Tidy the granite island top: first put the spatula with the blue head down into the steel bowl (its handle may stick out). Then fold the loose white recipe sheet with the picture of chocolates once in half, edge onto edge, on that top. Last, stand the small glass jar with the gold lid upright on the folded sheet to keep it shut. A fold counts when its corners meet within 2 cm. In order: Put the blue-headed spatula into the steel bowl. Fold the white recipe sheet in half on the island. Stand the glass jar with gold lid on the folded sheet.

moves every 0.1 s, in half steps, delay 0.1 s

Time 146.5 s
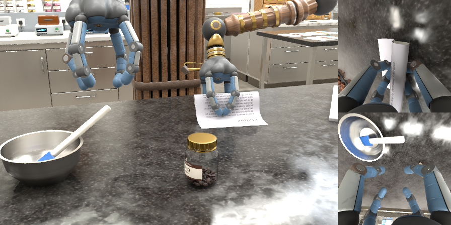C518 R467541431509595470592480465079t500450679i550500679m500549679r450500679e510464544 L541591526506587450422535552007t500513677i513499676m500487676r486500676e634506589

L489494509527500502500t500510501i510501502m500490502r490500502
L491500505530500503500t500512502i513500503m500488503r488500503
L493502504533500504500i511500502m500490502
L496502505534500506500
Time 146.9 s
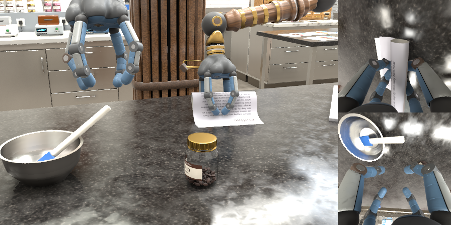C518 R467541431509595470592480465079t500450679i550500679m500549679r450500679e510464544 L539591528504595470422522558027t500524679i522500678m500477678r477500678e631502585

L499502503533500504500
L498502501531500505500
L498502501528500504500
L500504500524500504500
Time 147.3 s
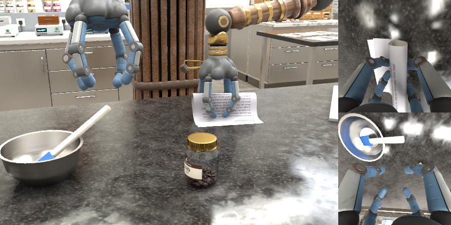C518 R467541431509595470592480465079t500450679i550500679m500549679r450500679e510464544 L539592529501600493421505561033t500526679i526500679m500474679r474500679e628502583

L500506500518500503500
L500504500514500501500
L499504503
hold
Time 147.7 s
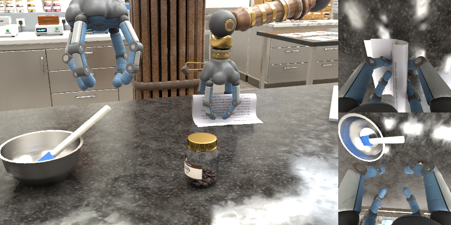C518 R467541431509595470592480465079t500450679i550500679m500549679r450500679e510464544 L539592529499600506421495561032t500526679i526500678m500474678r474500679e625502581

hold
L500500504
L500496504i501499501
Lm500499501
hold
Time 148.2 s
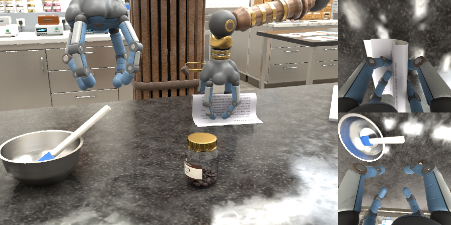C518 R467541431509595470592480465079t500450679i550500679m500549679r450500679e510464544 L539592529499600506421495561033t500526679i526500679m500474679r474500679e625502581

hold
L497498502497500499500t500503500i503500500m500498500r497500500e496510500
L492498502t500509500i510500500m500492500r491500500
L491498501t500512500i513500500m500489500r488500500
